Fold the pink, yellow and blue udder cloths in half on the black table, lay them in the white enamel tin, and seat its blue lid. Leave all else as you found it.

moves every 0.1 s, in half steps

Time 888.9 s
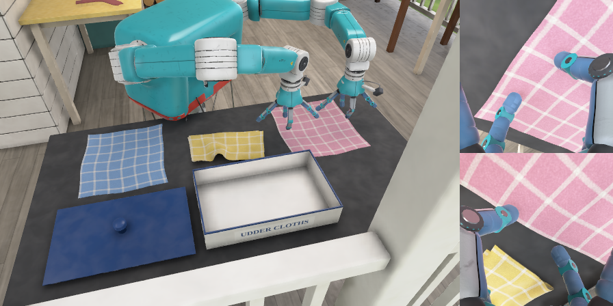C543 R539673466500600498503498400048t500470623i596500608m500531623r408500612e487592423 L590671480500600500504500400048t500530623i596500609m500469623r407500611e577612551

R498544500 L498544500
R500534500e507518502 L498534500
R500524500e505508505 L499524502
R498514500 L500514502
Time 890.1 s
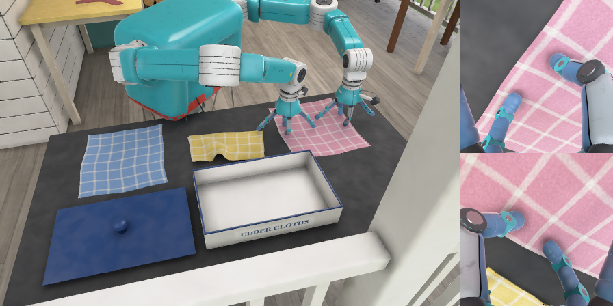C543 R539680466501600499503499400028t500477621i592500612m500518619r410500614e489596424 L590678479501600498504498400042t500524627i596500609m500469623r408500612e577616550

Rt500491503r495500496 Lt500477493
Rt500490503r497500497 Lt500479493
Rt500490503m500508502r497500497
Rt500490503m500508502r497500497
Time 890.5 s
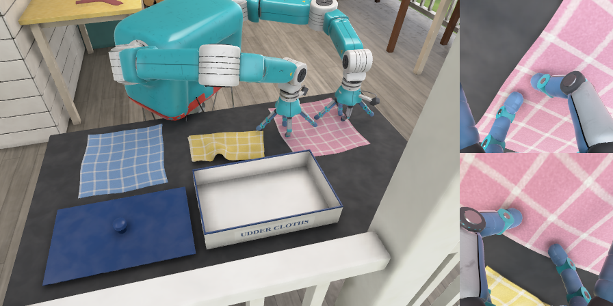C543 R539680466501600499503499400040t500474622i596500609m500526622r408500612e489596424 L590679480500600499504499400017t500502620i596500609m500472622r408500612e577617550

Rt500489503m500508502r497500497
Rt500489503m500508502
Rt500488503m500508502
hold
Rt500488503m500507502
Rt500506501r495500496
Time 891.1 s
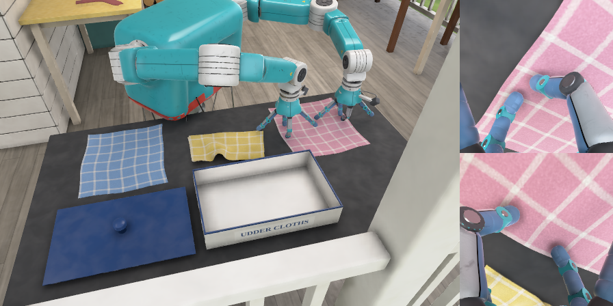C543 R539680466501600499503499400047t500471623i596500609m500531623r409500613e489596424 L590679480500600500504500400016t500501619i596500609m500472622r408500612e576617550

Rt500513502
Rt500514501
Rt500518498
Rt500521494 L500502500
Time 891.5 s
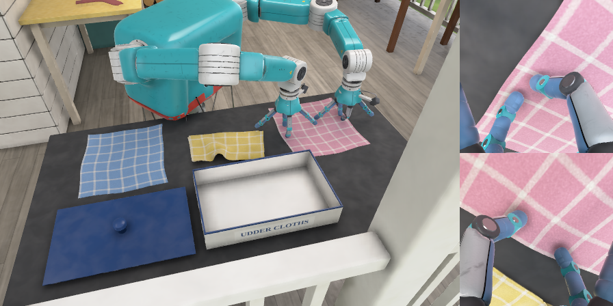C543 R539679467501600500504500400041t500482626i596500609m500536625r404500609e489596424 L590679480501600500504500400015t500501619i596500609m500473622r408500612e576617550

Rt500520494
Rt500513495
hold
hold
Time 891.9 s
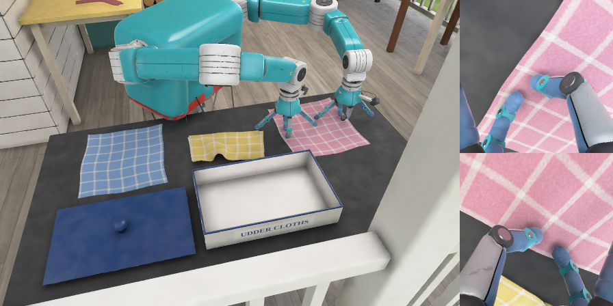C543 R539680466501600498503498400020t500499620i596500609m500532623r404500609e489596424 L590679480500600500504500400016t500501619i596500609m500472622r408500612e576617550

hold
R498502499t500498503m500495500 L500500502t500502503m500502501r495500496
R498500499 L500498502
Rt500500503m500495500 Lt500500503m500503501
Rt500503501m500495500 L500498500t500498501m500503501
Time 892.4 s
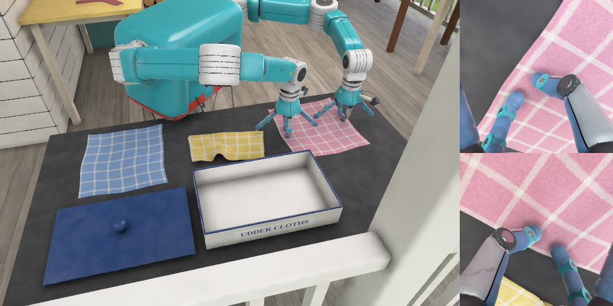C543 R539680466501600498503498400019t500498623i596500609m500530623r404500609e489596424 L590678480500600500504500400016t500502623i596500609m500473623r405500609e577617550

Rt500504501m500495500 Lt500496501m500504501
R498500500t500503500m500494500 Lm500505500
Rm500494500 Lm500506500
Rm500494500 Lt500498499m500503499
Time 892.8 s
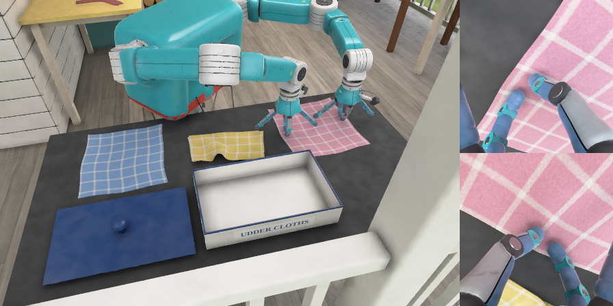C543 R539680466501600498503498400010t500501624i596500609m500524624r404500609e489596424 L590678480500600500504500400012t500499624i596500609m500474624r404500609e577616550

Rm500494500 Lt500493496i499500500m500511496r501500500
Rm500494500 Lt500489492i497500503m500518492r503500503
Rm500494500 Lt500488491i494500505m500521490r506500505
Rt500501499m500497499 Lt500506503i503500498m500498502r497500497
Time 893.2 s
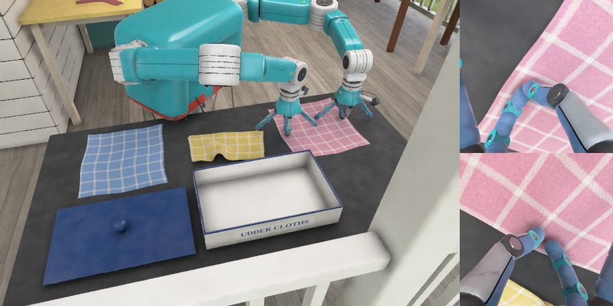C543 R539680465500600498503498400007t500501623i596500609m500521624r404500609e489596424 L590679480500600500504500400000t500492619i592500613m500483620r408500613e577617550

Rt500506496i498500502m500489495r501500501 Lm500499503r496500496
Rt500511493i495500504m500482491r504500503
Rt500512492i495500504m500480490r506500505 Lm500502502
Rt500496503i502500498m500499502r498500498 Lm500503501
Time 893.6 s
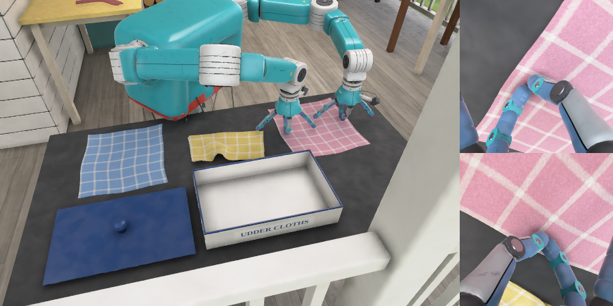C543 R539680466500600498503498400000t500506621i592500612m500514621r408500612e489596424 L590678480500600500504500400002t500498623i596500609m500483623r404500608e577616550

Lm500504501
R499488502m500498502 L498490500m500505500
R497478505m500496501 L500480498m500506499
R496468509500498500500m500494500 L501468496500498500500m500507499
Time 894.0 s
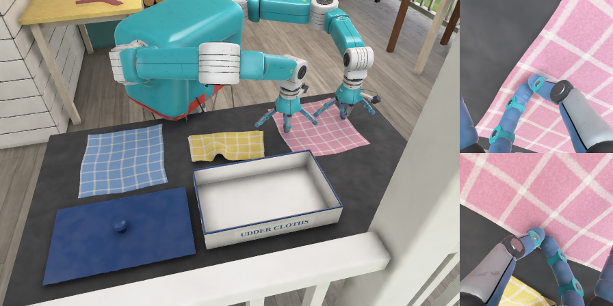C543 R539677466500600498503498400000t500501624i596500609m500513624r404500608e489595424 L591676480500600500504500400000t500499623i596500608m500488624r404500608e577616550

R495462514500496500500m500493499 L501460496500496500500m500506499
R494458518500494500500m500493499 L501458494500496500500m500506499
R494458518500494500500t500497499m500492499 L501460494500496500500t500503500m500507499
R495474514t500499498m500495497 L499472494m500507499
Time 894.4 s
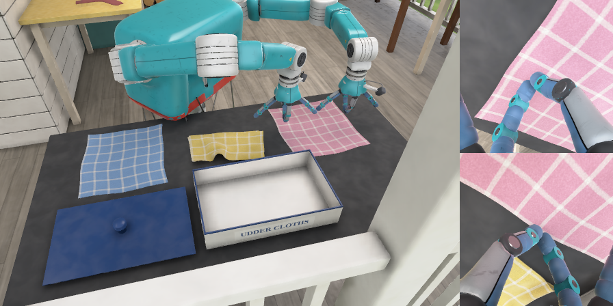C543 R538669470500600498507498400000t500498624i596500608m500508625r404500608e488591425 L591668479500600500507500400000t500502624i596500608m500491624r404500608e576612549

R497490505i500500501m500495497r501500501 L498488499500498500500t500499498m500505497
Rt500509494i497500503m500486491r503500503 Lt500496497i497500503m500505496r502500502
Rt500507496i495500504m500490494r505500504 Li495500504m500505496r503500503
Rt500503498i495500504m500495497r505500504 Lm500505497
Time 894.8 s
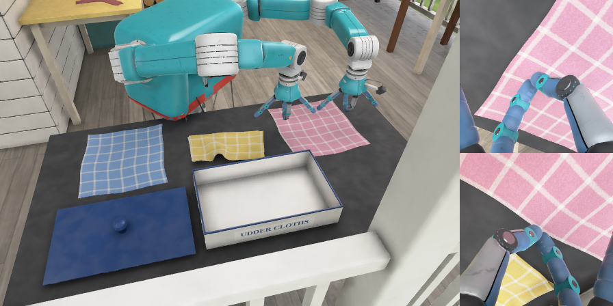C543 R538669470500600498507498400000t500498623i593500612m500507623r407500611e488590425 L591667478500600500507500400000t500502623i593500611m500492623r406500610e576611549

R500496498t500495500i498500501m500502499r502500501 L499496502t500504500i498500501m500499499r501500501
R501494496500502500500t500482501i503500498m500515501r497500498 L499494504500502500500t500518501i503500498m500486500r499500499
R501492494t500476500i505500496m500523500r495500496 L499492504t500529502i505500496m500478501r498500498
R501492494500502500500t500478500 L497492505500502500500t500522500m500479501r498500498
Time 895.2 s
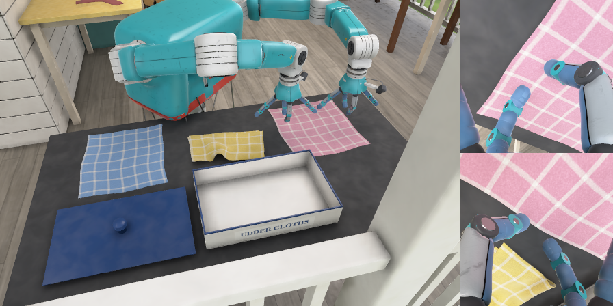C543 R539668469500600499506498400030t500478624i595500610m500522623r405500610e488590424 L591667479500600500506500400032t500524625i596500609m500478623r405500610e576611549

R501492494500502500500m500513500 L497492505500502500500t500512499m500487500
R501492494500502500500 L499492504500502500500
R501492494500502500500 L499492502500502500500i502500498
R501494494500502500500 L497492503500502500500
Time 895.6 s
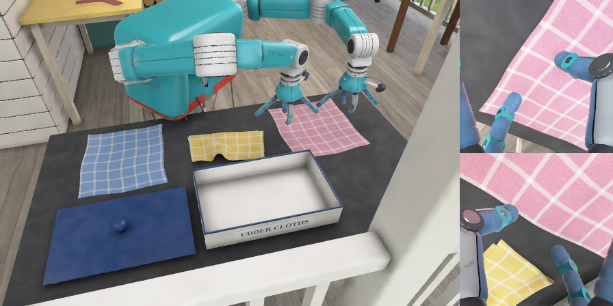C543 R539667467500600499505499400048t500469623i596500609m500530623r404500609e487590424 L591666480500600500505500400048t500531623i595500610m500470623r404500609e576610550

R501494494 L497494505500502500500
R499494496500502500500 L497494505
R499494496 L497494503500502500500
R499494496 L499494502
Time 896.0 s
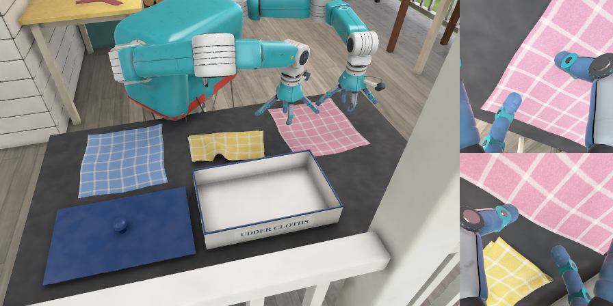C543 R539666466500600499504499400048t500469623i596500609m500531623r404500609e486590423 L590665480500600500504500400048t500531623i595500610m500469623r404500609e576610551

hold
R500496500
hold
L498496500
R498500500 L498498500
R498512500 L497512503
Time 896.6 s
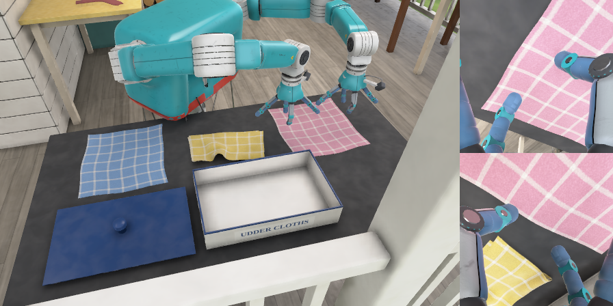C543 R539667466500600499504499400048t500469623i596500609m500531623r404500609e486590423 L590665480500600500504500400048t500531623i595500610m500469623r404500609e576610551

R500528500 L497528505
R500538500 L497538505
R500538498 L497538503
R498534499e507516502 L496534501
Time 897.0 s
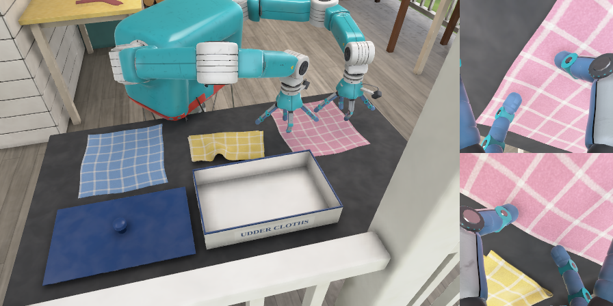C543 R539675465500600499504499400048t500469623i596500609m500531623r404500609e488594423 L590673481500600500504500400048t500531623i595500610m500469623r404500609e577613551

R498528500e505508505 L498528500
R499520502e505510503 L499520502
R498514500 L499514502
R498510500 L498510500
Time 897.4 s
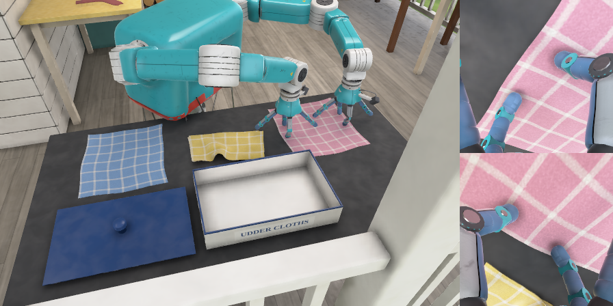C543 R539680465500600499504499400048t500469623i596500609m500530623r404500609e489596423 L590678481500600500503500400048t500531623i595500610m500470623r404500609e577616551

R500508500 L498506500
L499504502
hold
L500504500
hold
Lm500500501
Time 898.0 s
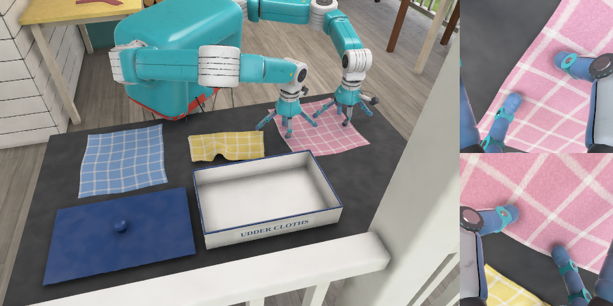C543 R539680465500600499504499400048t500470623i596500609m500531623r404500609e489597423 L590678481500600500503500400048t500530623i595500610m500469623r404500609e577617551

Lt500492500
Lt500487502
Lt500485501
Lt500482498
Lt500478495
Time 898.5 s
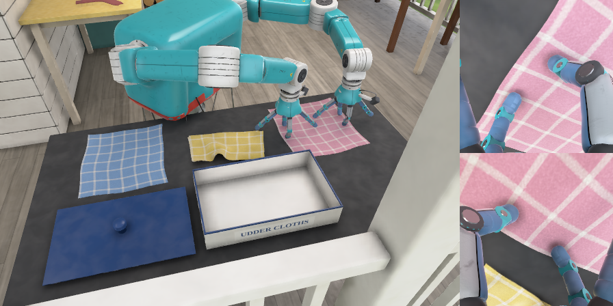C543 R539680465500600499504499400048t500469623i596500609m500531623r404500609e489597423 L590678480500600499503499400039t500521626i595500610m500469624r404500609e577617551

Lt500480494
Rm500500501 Lt500486495
hold
hold
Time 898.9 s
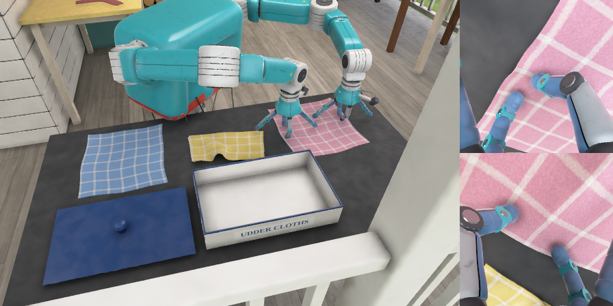C543 R539680465500600499504499400048t500469623i596500609m500531623r404500609e489597423 L590678481500600500504500400017t500502620i595500610m500472622r404500609e577617551

hold
Rt500515501
Rt500514502
Rt500516500
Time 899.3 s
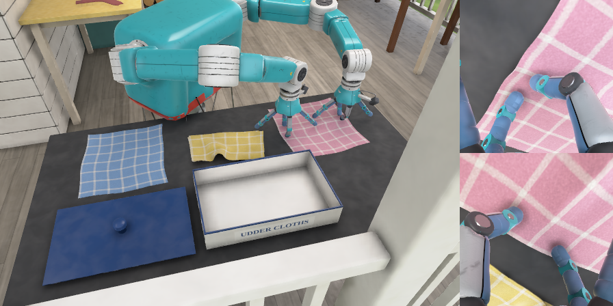C543 R539679467500600500504500400043t500475626i596500609m500531624r404500609e489596423 L590679481500600500503500400015t500501620i595500610m500473622r404500609e577617551

Rt500521496
Rt500523493
R500510490496502501500t500520493
hold
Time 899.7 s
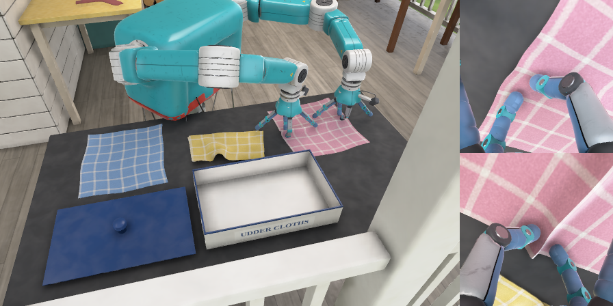C543 R540680465500600499503499400017t500497620i596500609m500527622r404500609e489597423 L590679481500600500504500400016t500501620i595500610m500472622r404500609e577617551

hold
hold
hold
R498500500t500498504m500497501 L500500502t500501503m500503501
R498498500 L500498502i501500499
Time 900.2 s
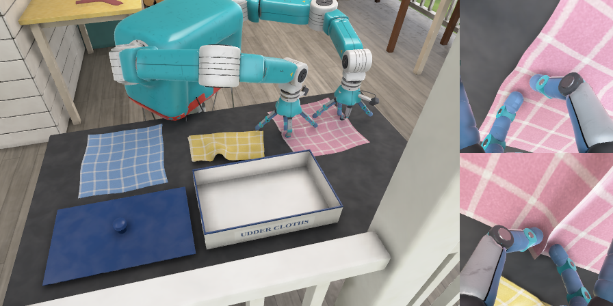C543 R540680465500600498503498400015t500498621i596500609m500527622r404500609e489597423 L590678481500600500504500400016t500501621i595500610m500472623r404500609e577617551

R498498500t500500503m500497501 Lt500500503m500504501
Rt500504501m500495500 Lt500497501m500505500
Rm500494500 Lm500506500
Rm500494500
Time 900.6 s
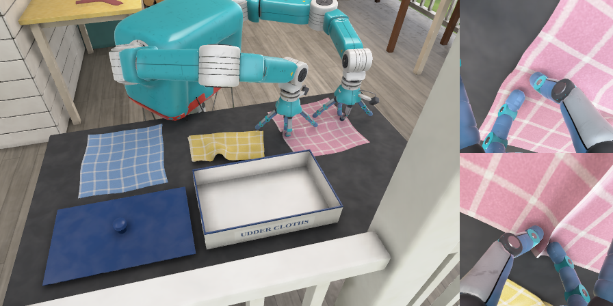C543 R540680466500600499503499400009t500500624i596500609m500523623r404500609e489596423 L590678481500600500504500400012t500501624i594500610m500475624r404500609e577617551

Rm500494500 Lm500506499
Rm500494500 Lt500497498m500505498
Rm500493499 Lt500492495i500500499m500513495r503500502
Rt500503497m500493497 Lt500487492i497500502m500519491r505500504
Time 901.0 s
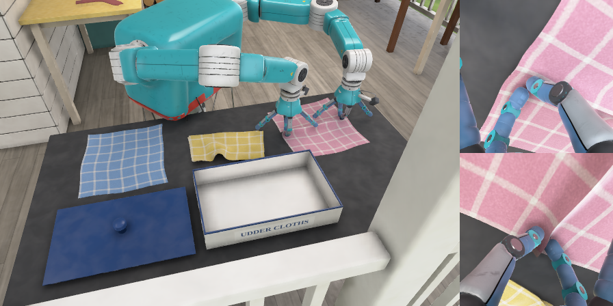C543 R540679465500600499503499400006t500501624i596500609m500520624r404500609e489596423 L590679481500600500504500400000t500495620i593500611m500483621r406500610e577617551

Rt500509494i498500501m500486493r503500502 Lt500489492i495500504m500517491r505500504
Rt500513491i495500504m500480489r505500504 Li495500504m500513493r505500504
Rt500512492i495500504m500481490r505500504 Lt500492494i497500502r505500504
Ri495500504r505500504 Lt500506504i509500493m500499503r494500496
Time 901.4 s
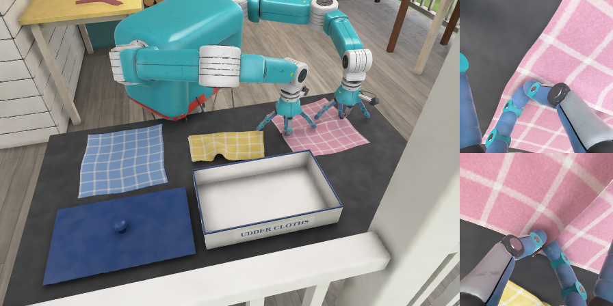C543 R540680465500600499503499400000t500504622i591500612m500517622r409500612e489597423 L590679481500600500504500400000t500493620i587500616m500484620r411500614e577617551

Ri495500504r505500504
Ri494500504r506500504 Lm500501502
R499496502i494500504r506500504 L499496502m500503501
R497488503i494500504r506500504 L498490500m500504501
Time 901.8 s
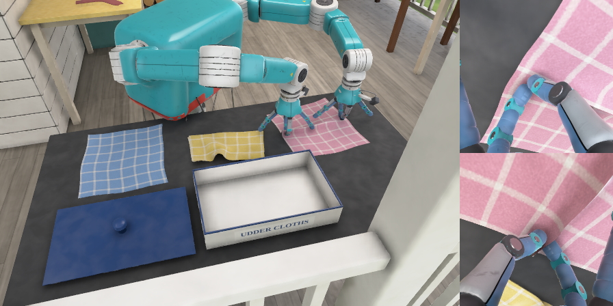C543 R539680465500600499503499400000t500504622i585500617m500517622r415500617e489597423 L590678481500600500504500400000t500498623i595500610m500486623r405500610e577617551

R497478505i494500503r506500503 L500480498m500504500
R497468511500498500500i494500503r506500503 L501468496500498500500m500506500
R494462516500496500500i495500502 L501460494500496500500m500506500
R492458518500494500500i495500502r505500502 L502456489500496500500m500506499
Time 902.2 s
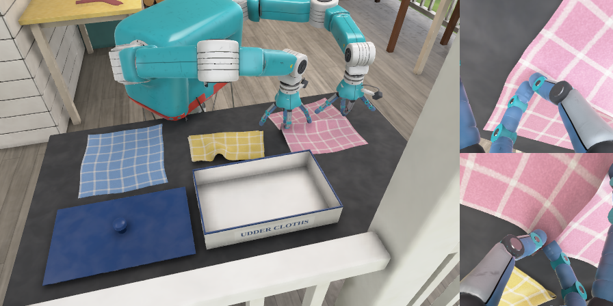C543 R539673468500600499505499400000t500504622i578500620m500517622r421500620e488593424 L590672480500600500505500400000t500500624i595500610m500489625r405500610e576614550

R495458520 L502458489500496500500m500508499
R497472513500498500500 L501474494t500500498m500506497
Lt500499497i501500499m500507496r500500499
L498498500
